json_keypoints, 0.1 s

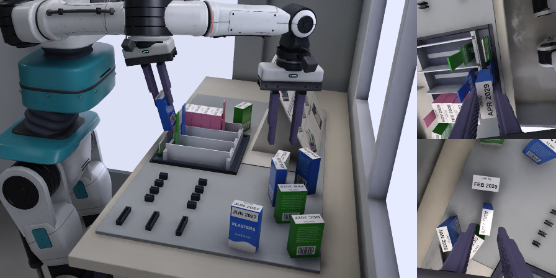R 610 -192 170, 0 0 -100, -97 -24 0, 38. L 288 31 143, 24 12 -96, -97 9 -23, 23. Base. Camera 584 -1228 632, -12 90 -42, 99 15 5
{"right": {"points": [610.5, -192.2, 290.0, 638.2, -185.4, 169.9, 582.2, -199.3, 170.1]}, "left": {"points": [258.6, 16.2, 258.7, 267.0, 32.5, 138.2, 308.8, 28.6, 148.3]}, "base": [0.0, 0.0, 0.000]}

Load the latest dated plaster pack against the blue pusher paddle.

{"right": {"points": [610.4, -192.4, 289.9, 638.1, -185.5, 169.8, 582.1, -199.4, 170.0]}, "left": {"points": [258.1, 16.7, 257.3, 268.3, 32.6, 137.0, 308.0, 28.8, 146.9]}}
